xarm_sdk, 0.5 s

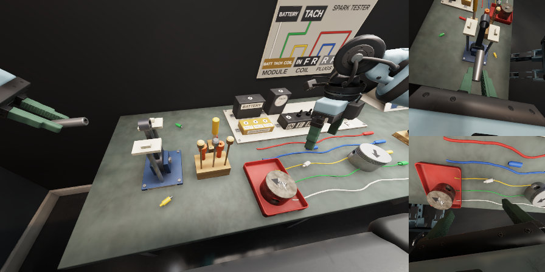R 430 -394 178, -24 -8 -97, 36 -93 -1, 110. L 503 285 263, 2 -64 -76, -100 -1 -1, 19. Base. Head -9 46. Camera 214 -12 468, 68 -11 -72, -15 -99 0
right.set_servo_cartesian([430.3, -394.5, 178.0, -179.3, 14.6, 21.5])
right.set_gripper_position(848)
left.set_servo_cartesian([502.7, 284.6, 262.8, -179.4, -40.1, -89.6])
left.set_gripper_position(149)
base.move(0.0, 0.0, 0.0)
head.move(-8.9, 46.2)

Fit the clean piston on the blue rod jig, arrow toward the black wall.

right.set_servo_cartesian([441.0, -521.5, 180.4, -179.4, 14.4, 43.1])
left.set_servo_cartesian([502.6, 284.6, 262.5, -179.4, -40.1, -89.5])
left.set_gripper_position(0)
base.move(-0.1, -0.2, 0.0)
head.move(-8.8, 46.2)
